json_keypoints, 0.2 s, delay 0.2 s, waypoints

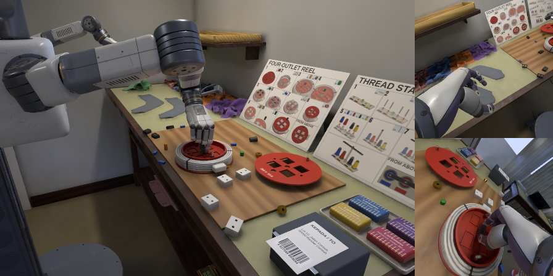R 488 -276 850, -6 -6 -100, -13 -99 6, 4, tips 14 34 124, 15 61 125, 7 45 63, -10 43 56, -22 41 51. L 422 360 1030, -10 -36 -93, -97 23 2, 27, tips 15 -14 124, 21 -77 125, 6 -34 76, -9 -32 67, -20 -34 61. Base. Camera 69 -959 1225, 49 78 -39, 85 -53 0
{"right": {"points": [495.8, -268.8, 970.0, 489.7, -263.9, 849.7, 486.5, -287.2, 851.2], "thumb": [14.3, 34.3, 123.8], "index": [15.5, 60.8, 125.3], "middle": [6.8, 45.0, 62.9], "ring": [-10.0, 42.9, 55.9], "little": [-21.9, 41.4, 50.7]}, "left": {"points": [434.4, 403.1, 1140.9, 399.4, 365.2, 1030.1, 445.1, 354.4, 1029.3], "thumb": [15.1, -13.6, 124.4], "index": [21.4, -77.0, 124.8], "middle": [5.6, -34.2, 76.3], "ring": [-9.4, -32.5, 66.7], "little": [-20.1, -34.1, 61.1]}, "base": [0.0, 0.0, 0.000]}

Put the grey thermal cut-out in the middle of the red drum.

{"right": {"points": [487.1, -276.0, 969.9, 487.8, -266.6, 849.8, 485.0, -286.5, 849.9], "thumb": [16.0, 42.3, 121.4], "index": [16.5, 52.7, 123.0], "middle": [6.8, 45.0, 62.8], "ring": [-10.1, 43.2, 55.8], "little": [-21.5, 41.5, 50.6]}, "left": {"points": [434.8, 402.3, 1141.7, 399.4, 364.6, 1030.8, 445.8, 353.8, 1029.9], "thumb": [14.3, -13.8, 124.4], "index": [21.4, -76.8, 124.8], "middle": [5.6, -33.9, 76.5], "ring": [-8.9, -31.9, 68.1], "little": [-18.8, -33.8, 61.7]}, "base": [-0.1, -0.1, 0.000]}
